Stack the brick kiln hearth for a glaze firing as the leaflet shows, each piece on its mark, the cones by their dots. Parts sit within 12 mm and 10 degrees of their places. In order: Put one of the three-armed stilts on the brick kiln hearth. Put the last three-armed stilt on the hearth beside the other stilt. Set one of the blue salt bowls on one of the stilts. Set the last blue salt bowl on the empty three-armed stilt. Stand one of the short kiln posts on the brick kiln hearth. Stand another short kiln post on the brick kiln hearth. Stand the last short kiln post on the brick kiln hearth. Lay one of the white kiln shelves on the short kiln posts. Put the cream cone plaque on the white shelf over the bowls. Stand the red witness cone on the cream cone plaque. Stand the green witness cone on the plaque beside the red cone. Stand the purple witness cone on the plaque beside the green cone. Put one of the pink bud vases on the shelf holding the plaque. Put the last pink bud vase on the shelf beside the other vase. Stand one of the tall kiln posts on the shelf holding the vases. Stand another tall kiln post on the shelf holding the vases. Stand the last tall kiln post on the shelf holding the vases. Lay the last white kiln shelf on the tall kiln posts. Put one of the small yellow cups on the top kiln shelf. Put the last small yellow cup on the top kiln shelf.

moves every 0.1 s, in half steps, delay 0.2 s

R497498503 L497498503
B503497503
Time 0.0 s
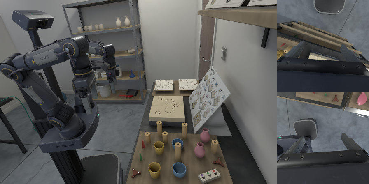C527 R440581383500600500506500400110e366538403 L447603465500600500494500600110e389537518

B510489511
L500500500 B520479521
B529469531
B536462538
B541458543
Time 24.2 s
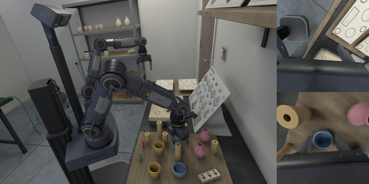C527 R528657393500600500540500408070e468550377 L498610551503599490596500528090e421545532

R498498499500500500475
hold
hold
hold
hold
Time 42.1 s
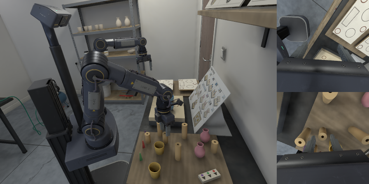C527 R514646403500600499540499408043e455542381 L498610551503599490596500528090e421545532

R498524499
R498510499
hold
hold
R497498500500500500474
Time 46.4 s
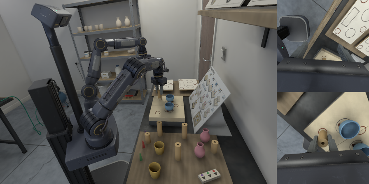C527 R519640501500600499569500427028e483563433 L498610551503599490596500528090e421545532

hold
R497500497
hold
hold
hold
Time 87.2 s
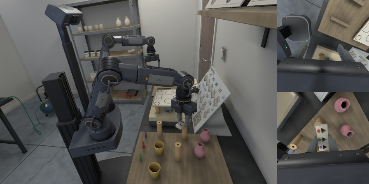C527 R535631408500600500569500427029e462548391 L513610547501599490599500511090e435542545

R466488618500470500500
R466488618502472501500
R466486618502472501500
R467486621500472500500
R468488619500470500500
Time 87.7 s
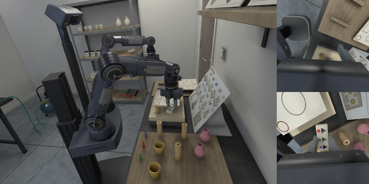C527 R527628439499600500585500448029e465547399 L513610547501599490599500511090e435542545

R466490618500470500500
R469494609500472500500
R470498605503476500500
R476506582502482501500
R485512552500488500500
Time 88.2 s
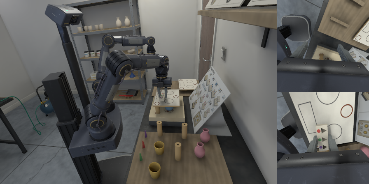C527 R520626466500600499595500469029e470548409 L513610548501599490599500511090e435542545

R492510522500492500500
hold
hold
hold
R498498499
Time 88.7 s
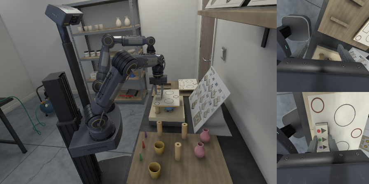C527 R516628479499600499598501480029e474550416 L513610548501599490599500511090e435541545

hold
R498504499e507506495
R498516496501502498500
R498520496
R498516496503500500500
R498508499502500501517
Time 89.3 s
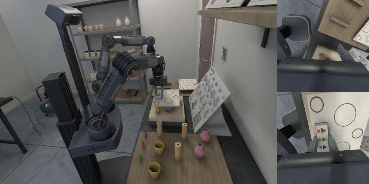C527 R516630479500600500598500479029e475551415 L513610548501599490599500511090e435542545

R498502499500500500500
hold
hold
hold
hold
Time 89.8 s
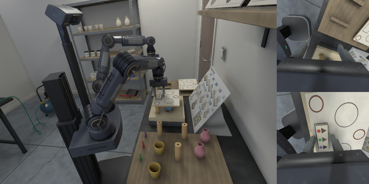C527 R516632479499600500598501479046e476551415 L513610548501599490599500511090e435542545

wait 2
R497478497
R495456491
R484442463
R471448432500500500479
R462474403
R456504390
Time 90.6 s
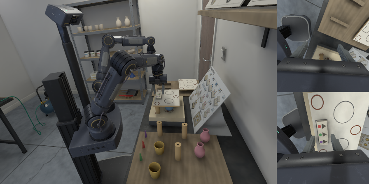C527 R515623474500600500598500479046e469547409 L513610548501599489599500511090e435542545

R456528390
R456536387
R456540387500502500500
R455538389
R455538389
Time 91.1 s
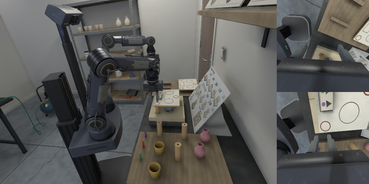C527 R504627446500600500598500479025e448541394 L513610548501599489599500511090e435542545

R456538390
R456540390
R456540390
R458536397
R460534404
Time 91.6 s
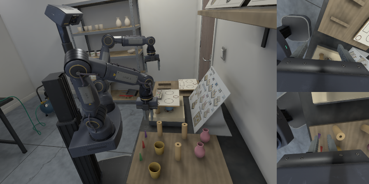C527 R493638417500600501598500478025e429539391 L513610547501599489599500511090e435542545

R469526425498502499500
R478518445
R488508474
hold
hold
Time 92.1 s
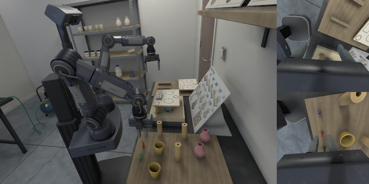C527 R485645397500600501597500477025e423538392 L513610547501599490599500511090e435542545

hold
hold
R500518500500492500500
R500540500499484502500
R498556499
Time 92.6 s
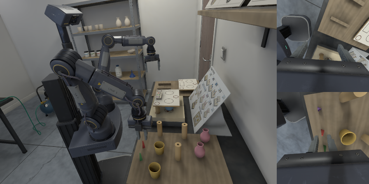C527 R485645397500600500597500478025e424538392 L513610547501599490599500511090e435542545

R497556500500496500500
R497544500
R497528500
R497514500
hold
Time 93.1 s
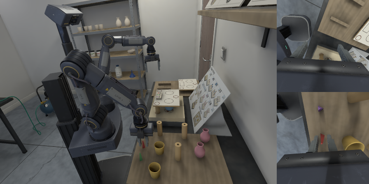C527 R485658397499600500599501485025e435540389 L513610547501599490599500511090e435542545

hold
R500498500500500500475
hold
hold
R497500500
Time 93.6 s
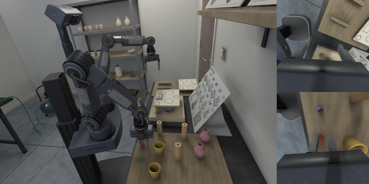C527 R485659397499600500599501484019e436540389 L513610547501599490599500511090e435542545

hold
hold
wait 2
R499476502
R501450506
R508424522500500500500
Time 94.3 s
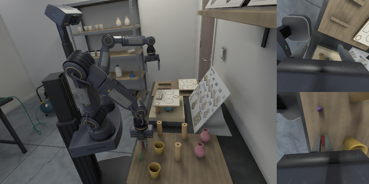C527 R485658397499600500599501484011e435540389 L513610547501599490599500511090e435542545

R515410544501500506500
R526412571501502508500
R535426592501502511500
R539446603503502513500
R541454610504502514500
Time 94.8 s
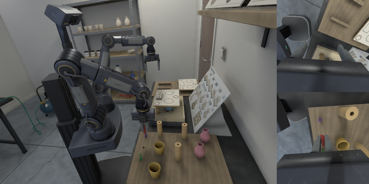C527 R489639408496600500599504484011e427538391 L513610547501599490599500511090e435542545

R542460616504502514500
R541462613504502511500
R543462611504502511500
R543462614503502513500
R541462613503502513500
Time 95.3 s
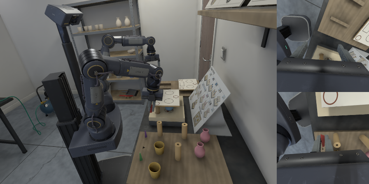C527 R501627437485599502597516482011e447541392 L513610547501599490599500511090e435542545

R543462614504502511500e594536555
R543464611504504511500
R543470611503504513500
R541486610504502511500
R537506599504502511500
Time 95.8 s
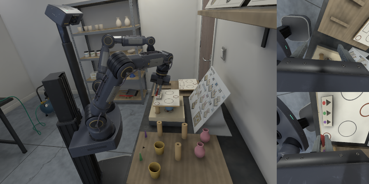C527 R514617469472596505594529480011e476552411 L513610547501599490599500511090e435541545

R526526569
R513536534
R504526508503500500500
hold
hold
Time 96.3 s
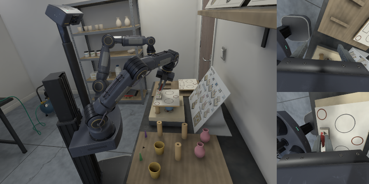C527 R520622485467594507592534480011e486561424 L513610548501599490599500511090e435541545

hold
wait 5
R497500497497500497500
R497504497494500492500
R497508497494498492500
R497510497
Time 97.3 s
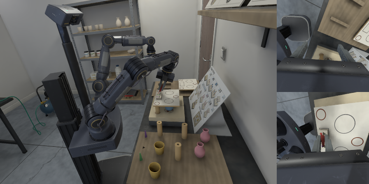C527 R520623485469595505593532479011e485560424 L513610548501599490599500511090e435541545

R498510499498500499500
R498508499
R498504499
R501502498
R503502497
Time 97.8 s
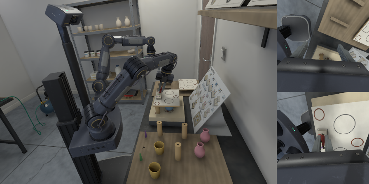C527 R519625485471596503593529479011e485560424 L513610548501599490599500511090e435541545

R503502497500500497500
R501502498498500490500
R498500499495500481500
R496500499496500473500
R494502498494500469500
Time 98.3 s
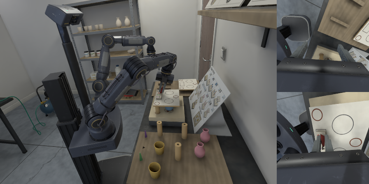C527 R521626485475597502594525479011e485560424 L513610548501599490599500511090e435541545

R493504499493500471500
R494504501493500474500
R494502501495500475500
R496500499497500485500
hold
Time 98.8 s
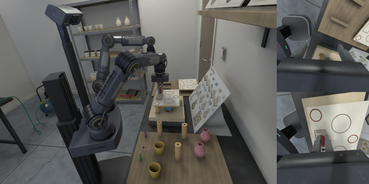C527 R519627485502600496598497478011e475551423 L513610548501599489599500511090e435542545

hold
R498500499500500500514
hold
hold
hold
hold
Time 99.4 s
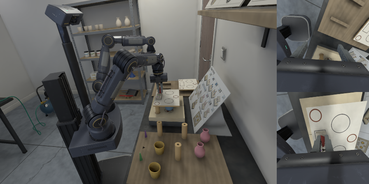C527 R519627485504600496597495478011e475550423 L513610548501599490599500511090e435542545

hold
hold
hold
R498478499
R497454497
R495428491
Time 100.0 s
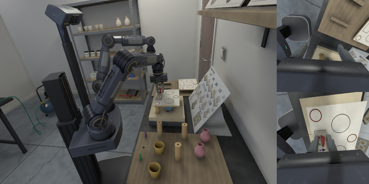C527 R519626485504600496597495478025e474550423 L513610548501599490599500511090e435542545

R489418475
R478454442
R468498408502498501500
R462528390
R460532389
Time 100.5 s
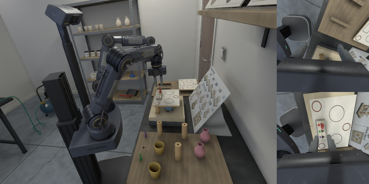C527 R516613477504600496598495479025e469546418 L513610548501599489599500511090e435541545

R459532393500500503500
R459532390
R461532391
R459532390502500501500
R461532391
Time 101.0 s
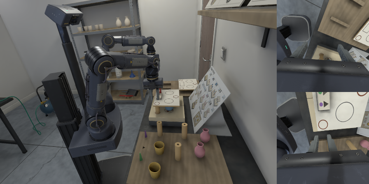C527 R505623445503600497598496479025e448540397 L513610548501599489599500511090e435542545

R462532393500498503500
R461532394
R459532393
R459532393502500501500
R461532391
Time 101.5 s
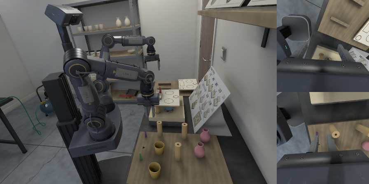C527 R496631420502600499598498480025e433539391 L513610547501599489599500511090e435542545

R462532393
R461532394499498502500
R463532398
R463530404
R472522427500500500500
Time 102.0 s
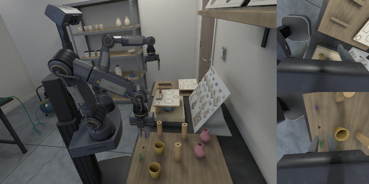C527 R486640392500600500598500481025e421538392 L513610547501599490599500511090e435542545

R481514448
R491506474
hold
hold
hold
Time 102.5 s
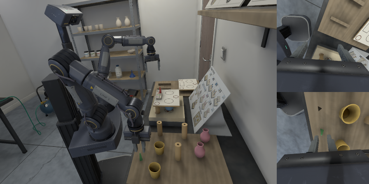C527 R481645377500600500598500481025e421538393 L513610547501599490599500511090e435542545

hold
hold
R497500503
hold
R499498502
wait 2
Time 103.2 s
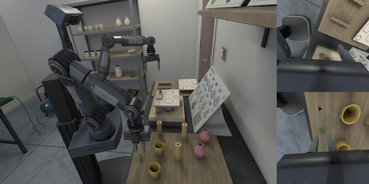C527 R481645378500600500598500481025e421538393 L513610547501599490599500511090e435542545

R497514500500496500500
R496530502500494500500
R496542502
R497544500500498500500
R497544500
R500540500
